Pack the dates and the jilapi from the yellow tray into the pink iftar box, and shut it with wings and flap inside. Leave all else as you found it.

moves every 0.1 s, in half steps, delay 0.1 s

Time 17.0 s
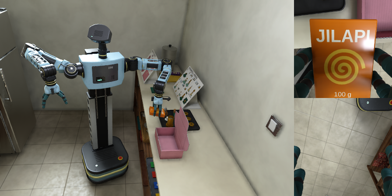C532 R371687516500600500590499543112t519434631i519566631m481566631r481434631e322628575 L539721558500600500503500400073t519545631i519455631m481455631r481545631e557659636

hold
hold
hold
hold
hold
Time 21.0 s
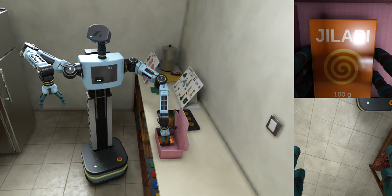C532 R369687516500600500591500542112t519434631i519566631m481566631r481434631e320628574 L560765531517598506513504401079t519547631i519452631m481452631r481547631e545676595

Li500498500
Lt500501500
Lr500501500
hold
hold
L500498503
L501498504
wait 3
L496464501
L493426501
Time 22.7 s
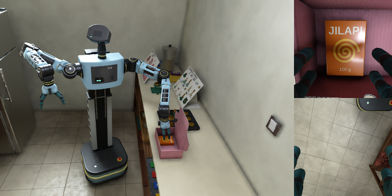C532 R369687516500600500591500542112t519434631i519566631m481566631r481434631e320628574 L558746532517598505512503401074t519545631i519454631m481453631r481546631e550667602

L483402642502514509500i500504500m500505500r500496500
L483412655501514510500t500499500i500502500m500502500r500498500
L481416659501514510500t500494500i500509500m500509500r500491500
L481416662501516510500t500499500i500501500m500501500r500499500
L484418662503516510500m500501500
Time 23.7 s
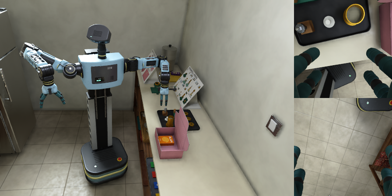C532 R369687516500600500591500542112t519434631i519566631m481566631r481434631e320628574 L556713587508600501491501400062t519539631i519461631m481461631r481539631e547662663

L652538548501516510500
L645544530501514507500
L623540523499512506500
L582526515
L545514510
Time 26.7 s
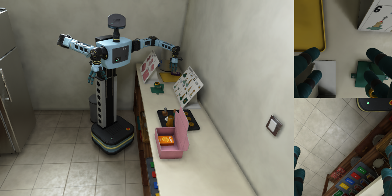C532 R423686606500600500568500574112t519434631i519566631m481566631r481434631e354628637 L592720766500600500518500402062t519539631i519461631m481461631r481539631e531662805

B474522519
B480517514
B487511510
B494505504
hold
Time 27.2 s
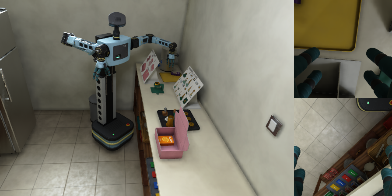C532 R428686620500600500563500578112t519434631i519566631m481566631r481434631e357628649 L587720789500600500523500403062t519539631i519461631m481461631r481539631e523662828

hold
hold
hold
hold
hold
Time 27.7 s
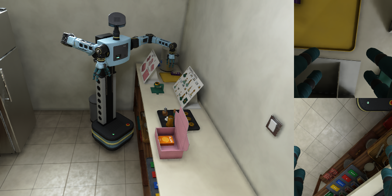C532 R428687619500600500563500577112t519434631i519566631m481566631r481434631e357628649 L588720788500600500523500403062t519539631i519461631m481461631r481539631e523662828

hold
hold
L510514525502504496500
L526532554501508492500
L542554588501512486500
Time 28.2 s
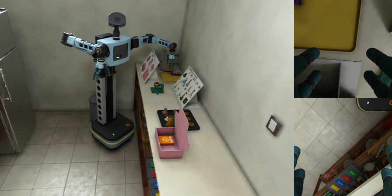C532 R428687619500600500563500577112t519434631i519566631m481566631r481434631e357628649 L588721790500600500522500403062t519539631i519461631m481461631r481539631e523662828

L554566609500514482500
L561574623503516479500
L565578631504516476500
L566580635504518476500
L564580634504518476500
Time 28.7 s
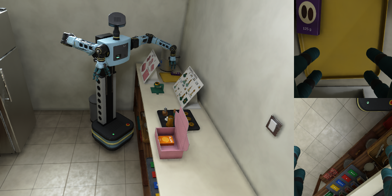C532 R428686619500600500563500577112t519434631i519566631m481566631r481434631e357628649 L600735810511599500513499401062t519539631i519461631m481461631r481539631e521662829

L557570622505516478500
L550558604505514481500
L533536571504510483500
L519518541
hold
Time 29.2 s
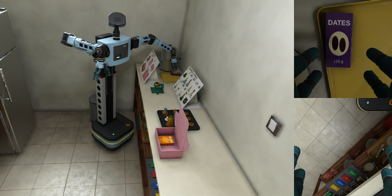C532 R428686619500600500563500577112t519434631i519566631m481566631r481434631e357628649 L610747831522597500503499400062t519539631i519461631m481461631r481539631e527663825

hold
hold
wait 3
L499498498
L497498497
hold
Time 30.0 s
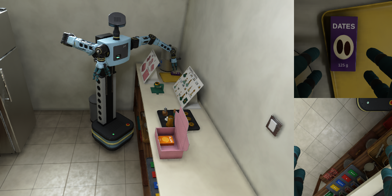C532 R428686619500600500563500577112t519434631i519566631m481566631r481434631e357628649 L610748832525597500502500400062t519539631i519461631m481461631r481539631e527664825

hold
hold
L499518498t500502500i500498500m500498500r500502500
L499540498500502500500
L499558498t500502500
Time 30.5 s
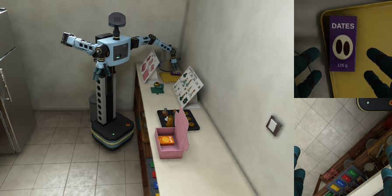C532 R428686619500600500563500577112t519434631i519566631m481566631r481434631e357628649 L610749832524597500502500400064t519540631i519460631m481460631r481540631e527664825

L497564500500504500500
L498556501
L497546500
L498528494502500499500
L500514487502496499500
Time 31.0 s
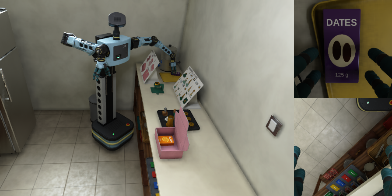C532 R428686619500600500563500577112t519434631i519566631m481566631r481434631e357628649 L611760831524597500500499400066t519541631i519459631m481459631r481541631e533666819

L501504479500488500500
L503500472500480500500
L504498468500474500500
L504498468500474500500
L504498476500480500500
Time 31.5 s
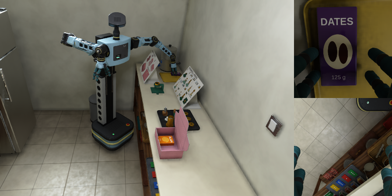C532 R428686619500600500563500577112t519434631i519566631m481566631r481434631e357628649 L611762827524597502511500401066t519541631i519459631m481458631r481541631e534666818

hold
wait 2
L497498500
hold
L498498501500498500500
L497502505500494500500
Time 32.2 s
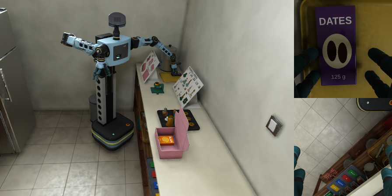C532 R428686619500600500563500577112t519434631i519566631m481566631r481434631e357628649 L612762825524597504517500402066t519541631i519459631m481458631r481541631e535666818

L498508510500492500500
L496514511
L498516507502496499500t500494500i500506500m500506500r500494500
L497512503t500488500i500512500m500512500r500488500
L497508503t500488500i500512500m500512500r500488500
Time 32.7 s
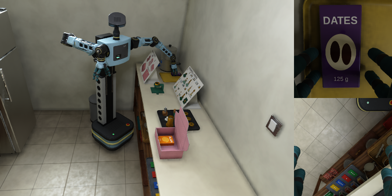C532 R428686619500600500563500577112t519434631i519566631m481566631r481434631e357628649 L612764826524597505521500402064t519540631i519460631m481459631r481540631e536667816

Lt500490500i500503500m500511500r500489500
Lt500497499i500507499m500506499r500494499
Lt500491497i500518496m500516496r500484496
Lt500484495i500529492m500527492r500474492
Lm500526493
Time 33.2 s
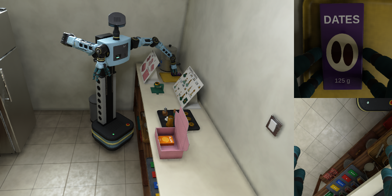C532 R427687619500600500563500577112t519434631i519566631m481566631r481434631e357628649 L611765826524597506521500402050t519532631i519466631m481467631r481533631e536668816

Li500526493
L497494500
L497468500
L499436498
L495404491
L488386476498502501500
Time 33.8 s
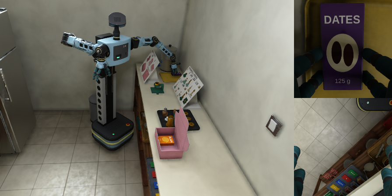C532 R428686619500600500563500577112t519434631i519566631m481566631r481434631e357628649 L612761826524597506521500402049t519532630i519467631m481467631r481532631e534666818

L475384445498506501500
L464392413500510503500
L452406383501514502500
L446420366501516502500
L441428357500518503500
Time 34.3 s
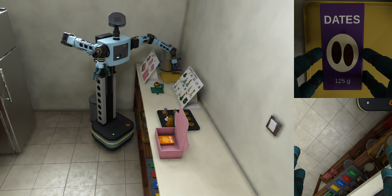C532 R428686619500600500563500577112t519434631i519566631m481566631r481434631e357628649 L607741815523597504517500401049t519532630i519467631m481467631r481532631e524663828

L438432354500518503500
L438434351498518504500
L437436352499518506500
L436438351499520506500
L436438351499520506500
